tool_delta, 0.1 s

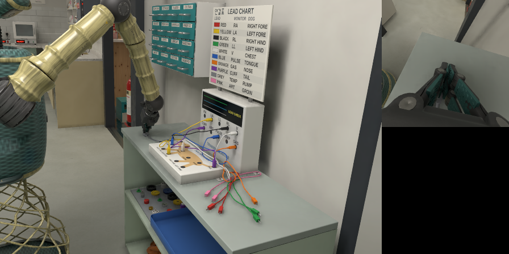R -217 537 1742, -26 74 62, 92 0 39, 2. Base. Camera 1328, 1 29 96, 100 -4 0

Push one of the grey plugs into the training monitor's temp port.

R498512497491500510498 B500500500
